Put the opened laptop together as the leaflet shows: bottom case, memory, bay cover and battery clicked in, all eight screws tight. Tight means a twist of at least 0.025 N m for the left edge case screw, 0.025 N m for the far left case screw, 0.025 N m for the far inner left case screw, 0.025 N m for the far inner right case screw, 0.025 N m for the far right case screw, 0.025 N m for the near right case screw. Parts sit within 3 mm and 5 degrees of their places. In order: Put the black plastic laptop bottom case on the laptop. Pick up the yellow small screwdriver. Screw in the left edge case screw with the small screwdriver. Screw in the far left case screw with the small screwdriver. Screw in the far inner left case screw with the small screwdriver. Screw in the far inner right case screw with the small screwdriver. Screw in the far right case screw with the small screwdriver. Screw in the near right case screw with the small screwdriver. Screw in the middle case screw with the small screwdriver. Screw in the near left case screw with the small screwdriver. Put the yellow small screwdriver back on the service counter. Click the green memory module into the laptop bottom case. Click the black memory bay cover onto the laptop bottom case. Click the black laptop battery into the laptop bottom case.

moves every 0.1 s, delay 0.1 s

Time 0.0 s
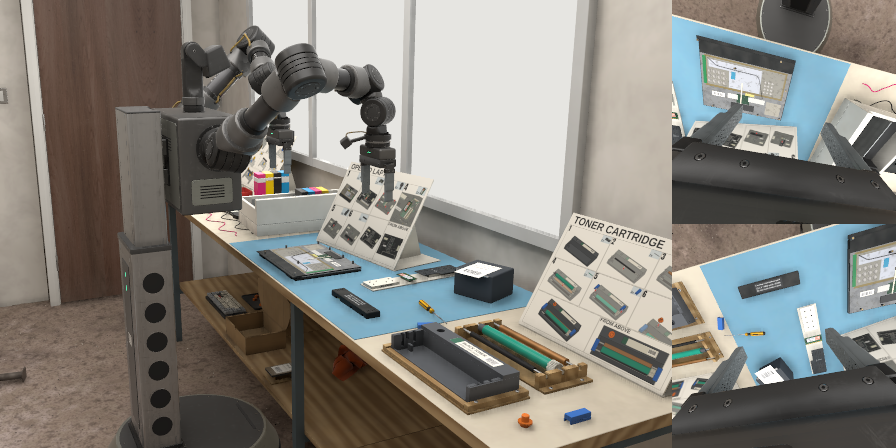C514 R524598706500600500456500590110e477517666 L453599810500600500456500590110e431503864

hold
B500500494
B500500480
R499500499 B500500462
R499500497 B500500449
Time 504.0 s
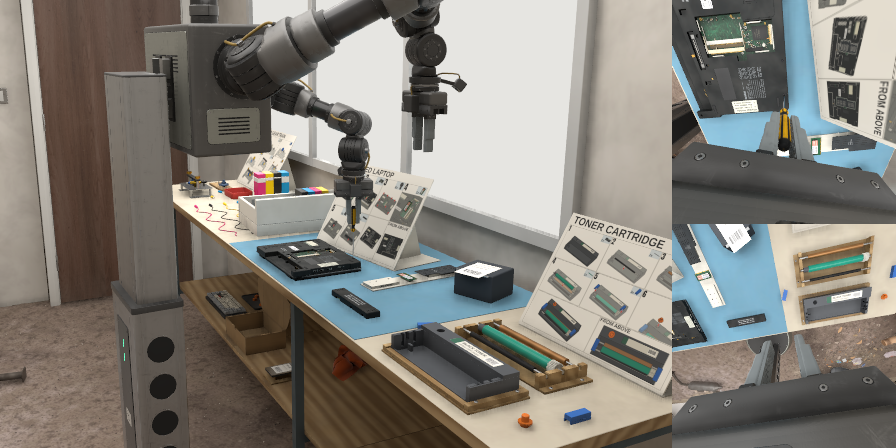C514 R546560650500600500548500412030e541470592 L511632770500600500597500525014e459539792

L501500502499439500500e501502499
L501500501500438500500e501501499
L501500501500440500500e501501499
L501500501500439500500e500499500
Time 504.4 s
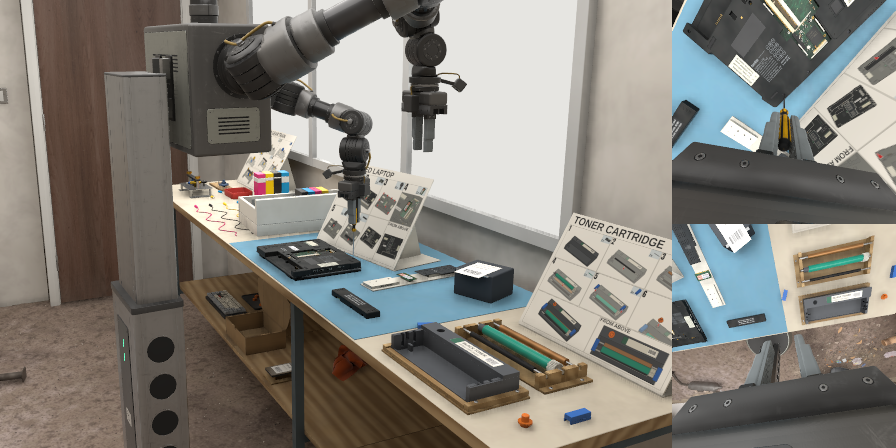C514 R546560650500600500548500412030e541470592 L511632771500600500545500589014e459539792

L500501501500442500500
L499502501500463500500e499503500
L499504500500488500500
L501502500500521500500
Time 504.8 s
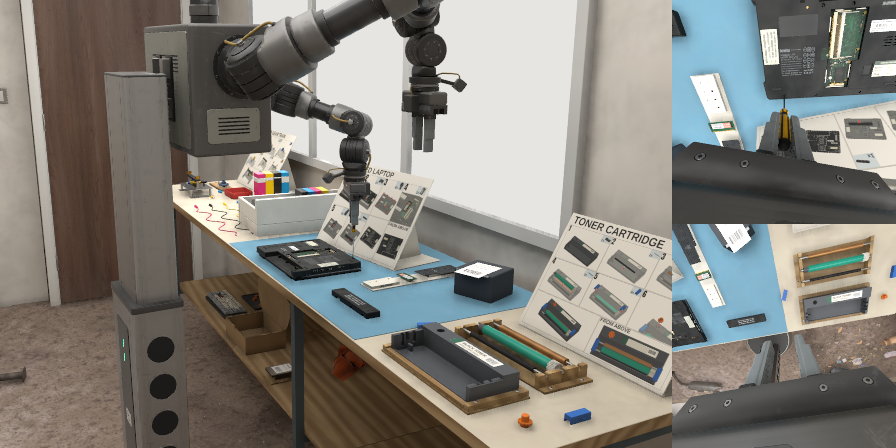C514 R546560650500600500548500412030e541470592 L511632771500600500482500598014e459541791

L501502499500546500500
L501502499500559500500
L500502499500561500500e504487500
L498502499500562499500
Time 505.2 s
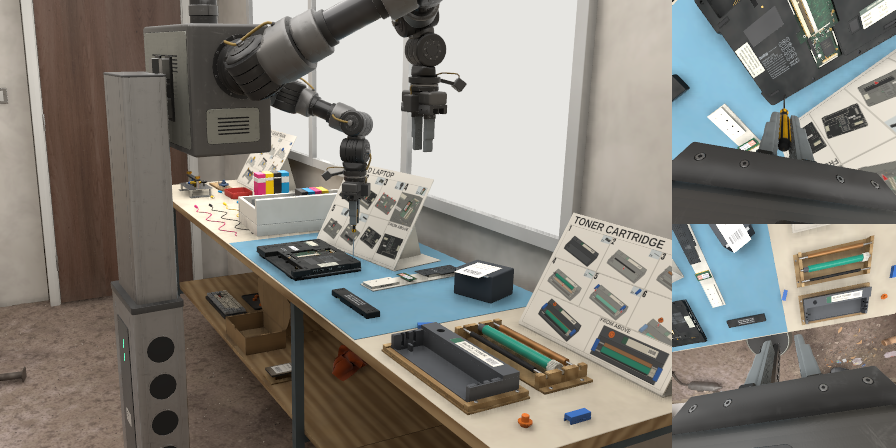C514 R546560650500600500548500412030e541470592 L511632771499600500541500591014e461538791

L498502499500562499500
L499502499500562500500
L499502500500562500500
L498502500500562500500
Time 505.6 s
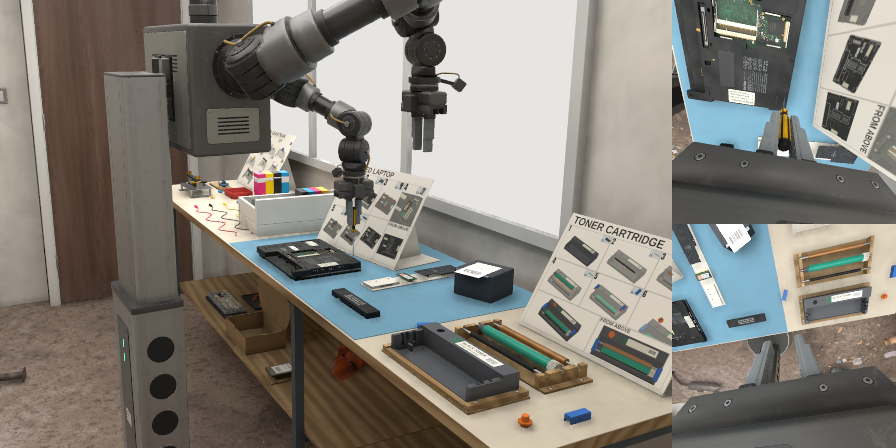C514 R546560650500600500548500412030e541470592 L511632770500600500596500528014e462533791

L498502500500563500500
L498502499501563500500e508485495
L498502500501563500500
L498502501500561500500
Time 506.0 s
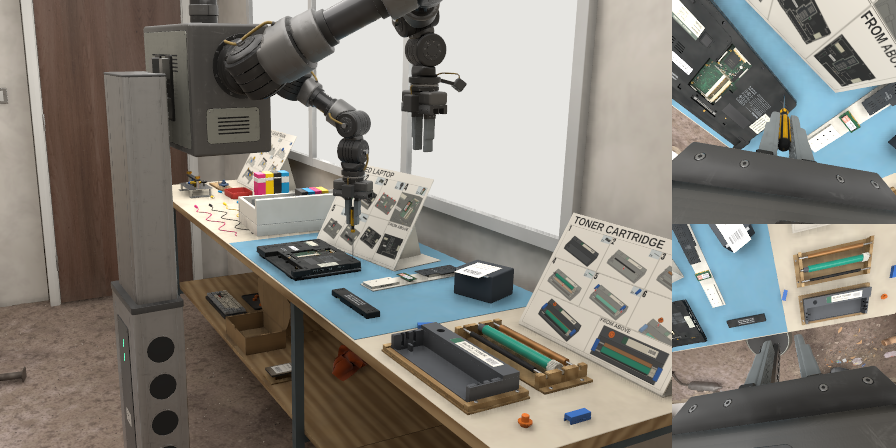C514 R546560650500600500548500412030e541470592 L510632770500600500584500446014e464527790

L498502502500562500500e504492498
L499502502500562500500e502497499
L499502502500563500500e502499499
L499502503500563500500e501501500
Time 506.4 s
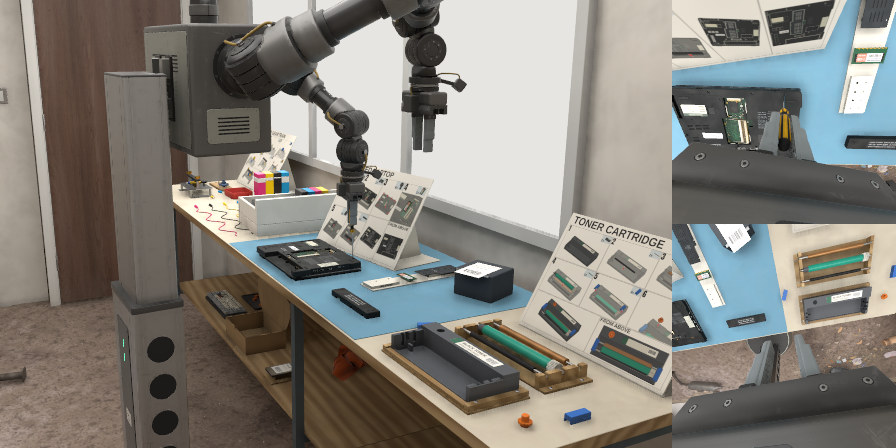C514 R546560650500600500548500412030e541470592 L510632771500600500514500401014e466523790

L500502503500562500500e501504500
L500502503500562500500e502501499
L501502501501561500500e500502499
L501502501501561500500e500503499
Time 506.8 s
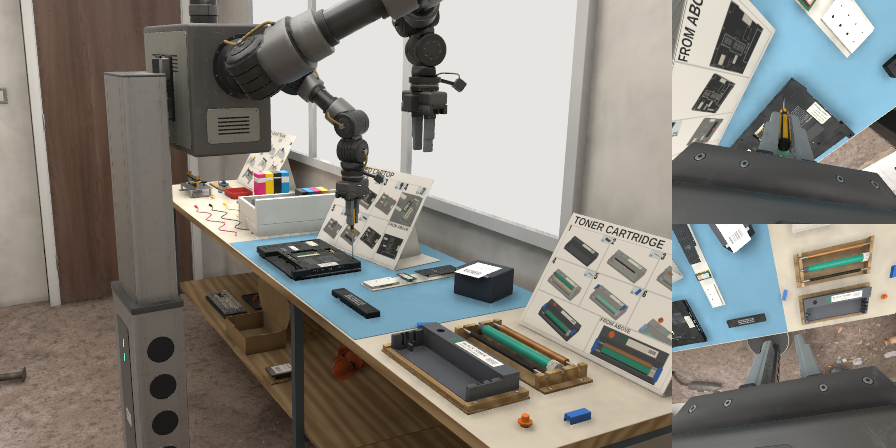C514 R546560650500600500548500412030e541470592 L510632772500600499434500425014e466523790

L501502501501558500500e499504500
L501502501500538500500
L500502501500516500500
hold
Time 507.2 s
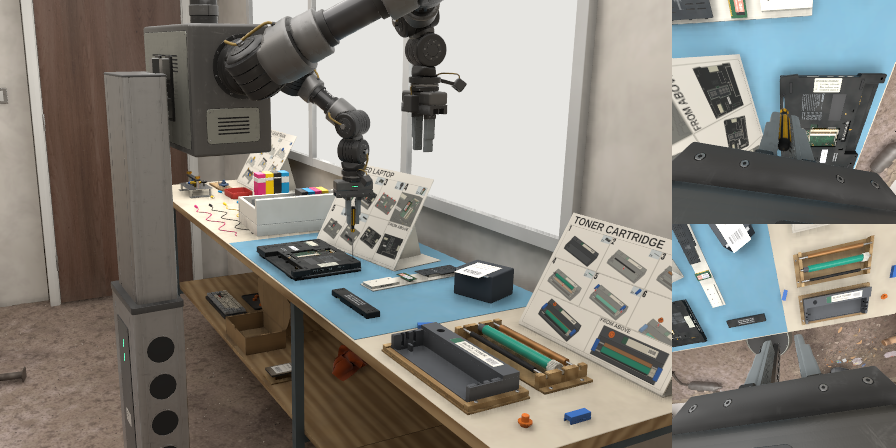C514 R546560650500600500548500412030e541470592 L510632772500600500402500480014e466523789

hold
hold
L500500501
L500498501500496500500
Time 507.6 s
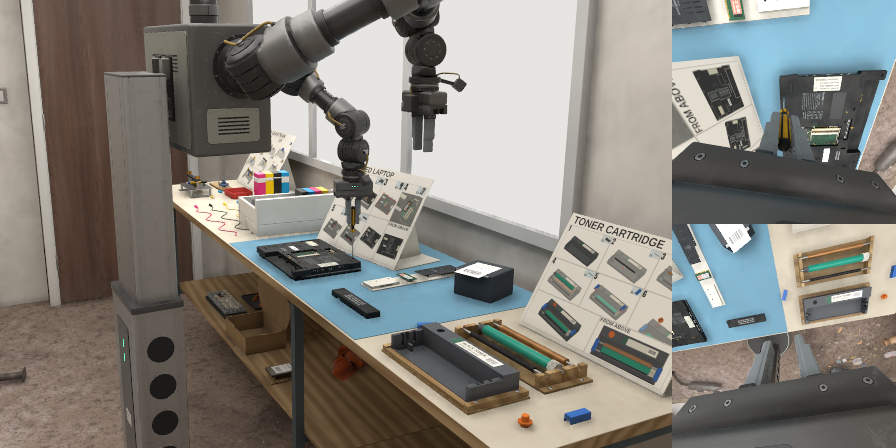C514 R546560650500600500548500412030e541470592 L510632772500600500402500481014e466523789

L499497500500476500500
L498498499500454500500
L498499499500443500500
L499499499500439500500
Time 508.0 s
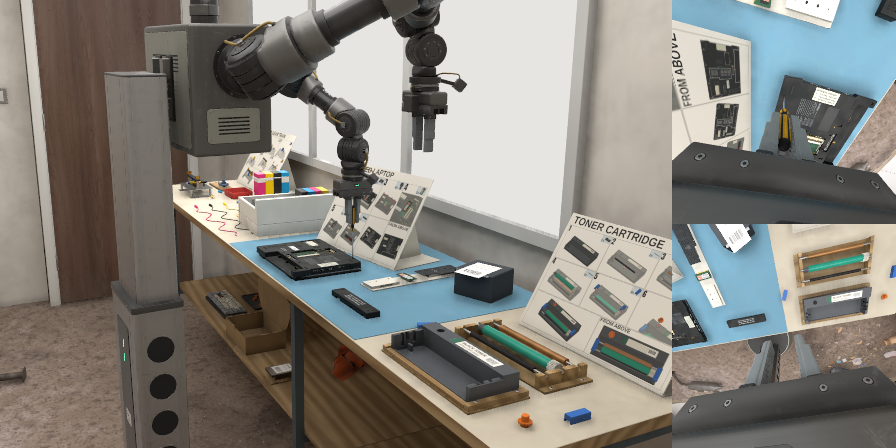C514 R546560650500600500548500412030e541470592 L510632772500600500418500443014e465525791

L499500499500439500500
L499501498500439500500
L500500498500439500500
L500500498500439500500
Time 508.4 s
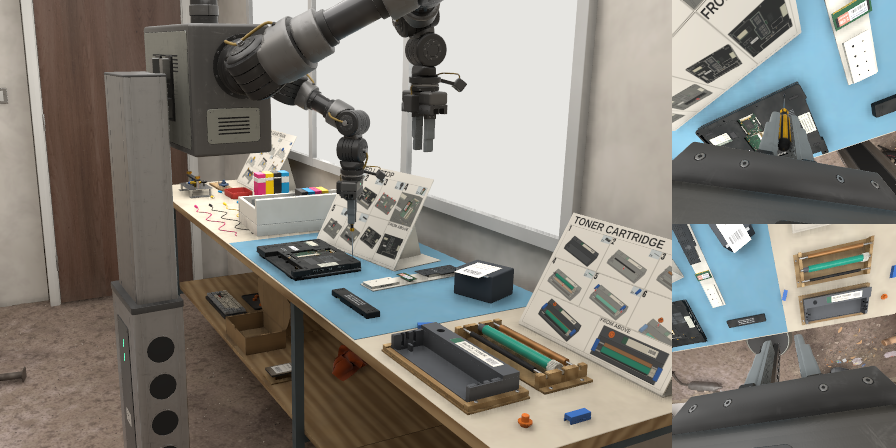C514 R546560650500600500548500412030e541470592 L509632771500600500489500401014e461531793

L500500498500438500500
L500500498500439500500
L501500498500439500500
L502500499500439500500e500510497
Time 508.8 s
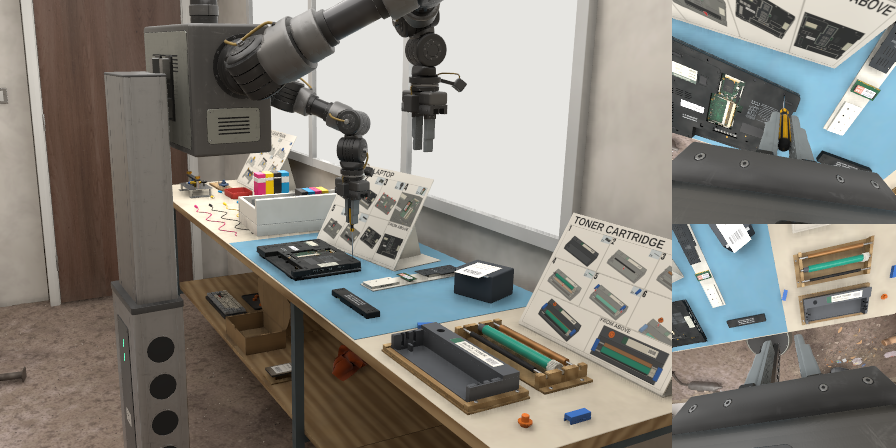C514 R546560650500600500548500412030e541470592 L510631770501600500568500427014e459537793

L502500499500439500500e503502497
L501500499500440500500
L502500500500440500500e502500498
L501500501499439500500e502499499
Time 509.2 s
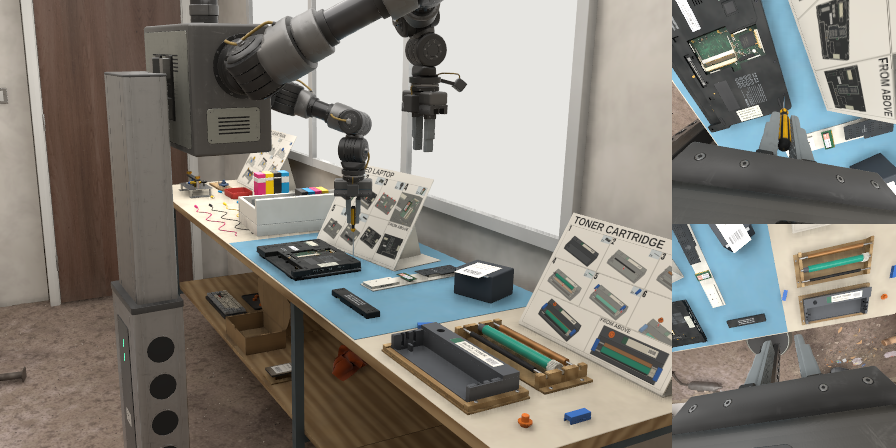C514 R546560650500600500548500412030e541470592 L510632770500600500600500504014e459540792

L503499501500439500500e502496499
L501500500500438500500e501501499
L501500501500439500500e501501499
L500500502499439500500e501500500
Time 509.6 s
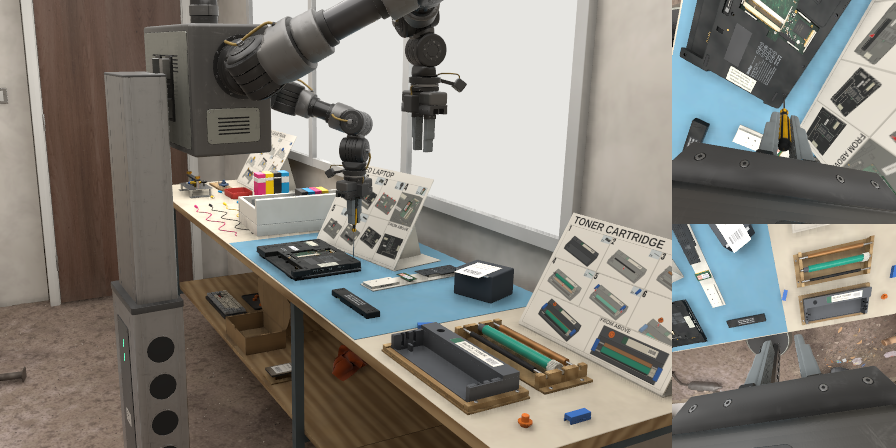C514 R546560650500600500548500412030e541470592 L511632771500600501562499578014e460539792

L500501502499439500500e500500500
L500501501500443500500
L500502501500462500500
L500503500500489500500
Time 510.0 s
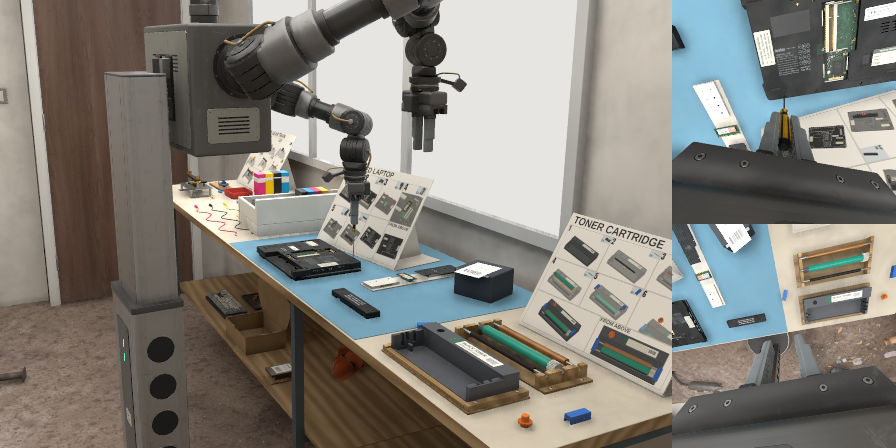C514 R546560650500600500548500412030e541470592 L511632771500600500487500599014e459540791

L500503500500521500500
L499502500500546499500
L499502499500558499500
L500502498501562500500
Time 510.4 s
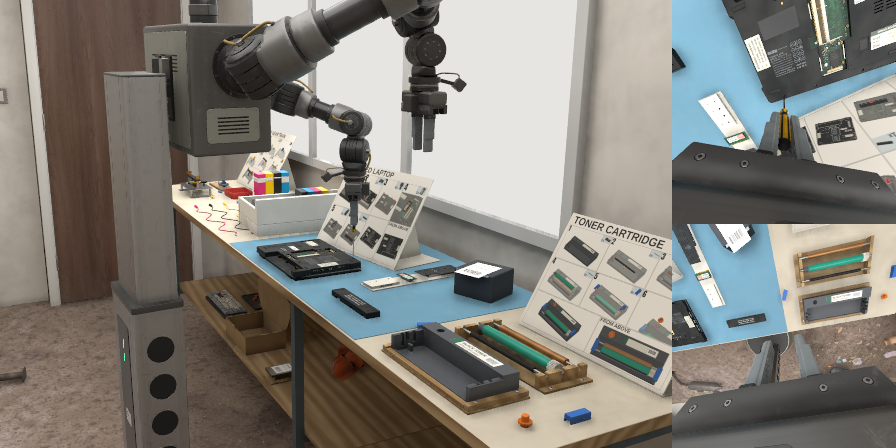C514 R546560650500600500548500412030e541470592 L511632771500600499521500598014e459540792

L500502498501563500500
L499502498501563500500
L499502499500562500500
L499502500500562500500
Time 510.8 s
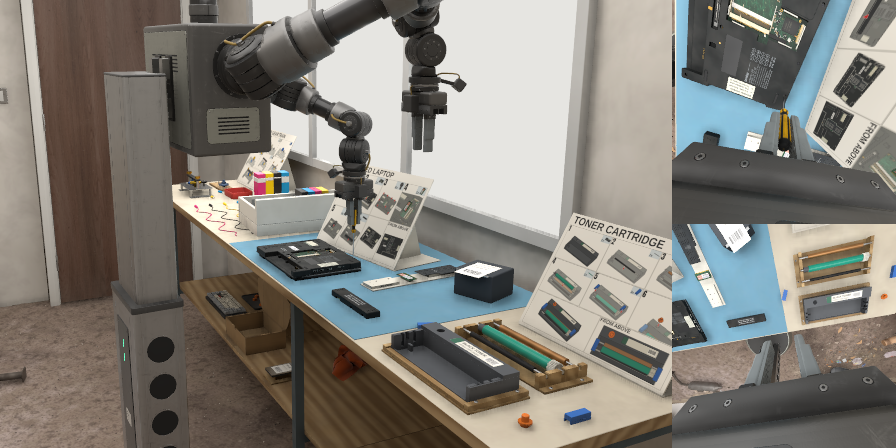C514 R546560650500600500548500412030e541470592 L511632770500600500588500548014e461536791

L498502500500562500500e505485499
L497502500500562499500
L498502500500563500500
L498502501500562500500
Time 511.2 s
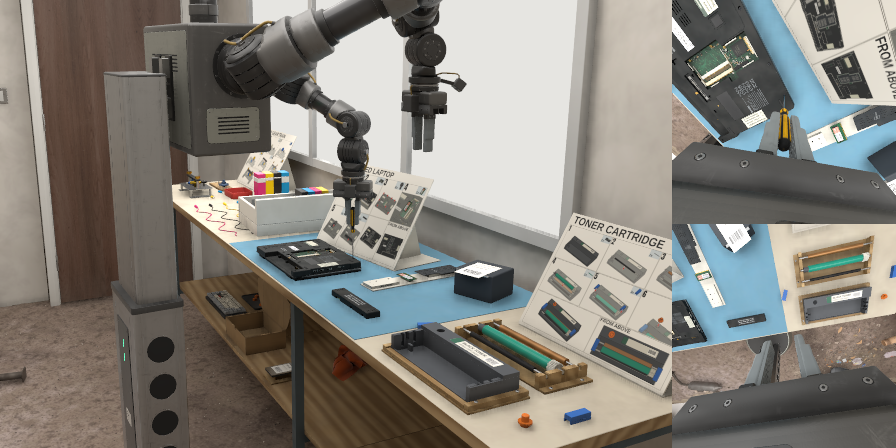C514 R546560650500600500548500412030e541470593 L510632770500600500594500465014e463530791

L499502501500563500500e508484495
L499502501500562500500
L499502502500562500500e506491496
L499502502500562500500e500498500
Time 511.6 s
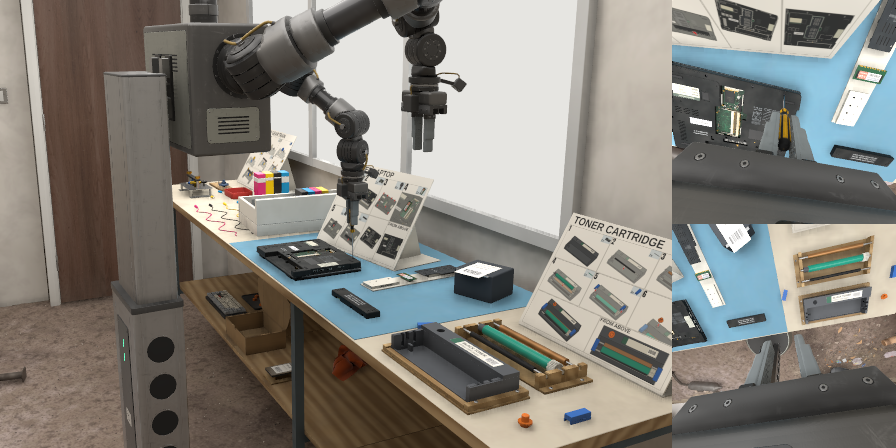C514 R546560650500600500548500412030e541470593 L510632771500600500535500406014e466524790

L500502502500562500500e498500501
L500502502500562500500e499500500
L501502502500562500500e499502500
L501502502500562500500e499502500
